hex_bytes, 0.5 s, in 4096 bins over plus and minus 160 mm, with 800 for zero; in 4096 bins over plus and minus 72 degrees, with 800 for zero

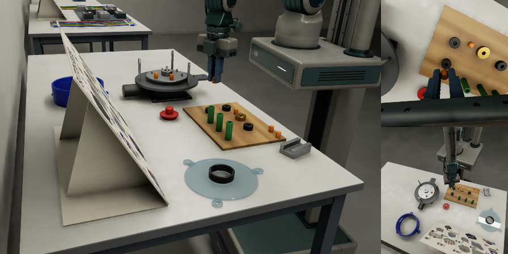R 85 318 1035, 0 100 0, 77 0 -63, 13. Base. Camera 431, 2 42 91, 100 -4 0

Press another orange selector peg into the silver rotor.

99234E5A8803803874FFF800800800
